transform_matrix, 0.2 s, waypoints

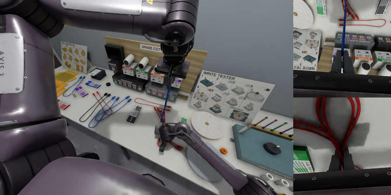R 453 54 18, 49 11 -87, -23 97 0, 6. L 521 81 375, 44 0 -90, 0 100 0, 3. Base. Head 24 46. Camera 129 33 653, 63 28 -72, 41 -91 0
right matrix: -0.842 -0.233 0.486 0.453 -0.204 0.972 0.113 0.054 -0.499 -0.004 -0.867 0.018; gripper: 0.006
left matrix: -0.898 0.003 0.439 0.521 0.002 1.000 -0.002 0.081 -0.439 -0.001 -0.898 0.375; gripper: 0.003
base: 0.000 0.000 0.000
head: 0.417 0.804

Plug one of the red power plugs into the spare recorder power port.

right matrix: -0.842 -0.235 0.486 0.449 -0.205 0.972 0.114 0.054 -0.499 -0.004 -0.867 0.018
left matrix: -0.898 0.003 0.440 0.521 0.003 1.000 -0.001 0.081 -0.440 0.001 -0.898 0.375; gripper: 0.000
base: 0.000 -0.001 0.000
head: 0.411 0.804
